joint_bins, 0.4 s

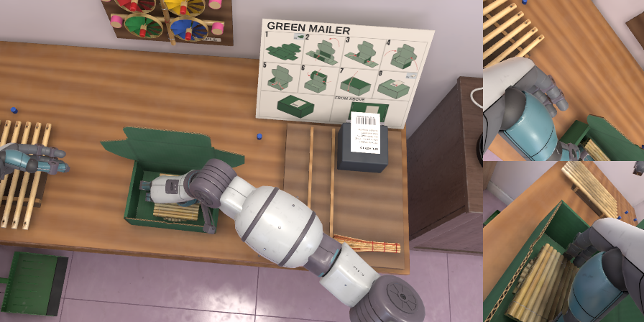R joints 65 14 -66 82 62 -59 -33, 693 178 866, 17 -1 -99, 9 100 0, 114, tips 20 -14 152, 30 120 155, 6 121 155. L joints 50 66 -33 91 91 -66 82, 719 424 1052, 10 -87 -48, -54 -45 71, 55, tips 21 -20 153, 30 -96 155, 6 -96 154. Torso joints 538. Base. Camera 372 -8 2100, 32 1 -95, 2 -100 0

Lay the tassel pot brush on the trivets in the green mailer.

137 130 133 141 130 114 139 254 129 118 122 128 141 124 128 141 125 128 128 128 128 128 128 128 117 128 128 128 128 128 128 128 128 128 128 128 128 128
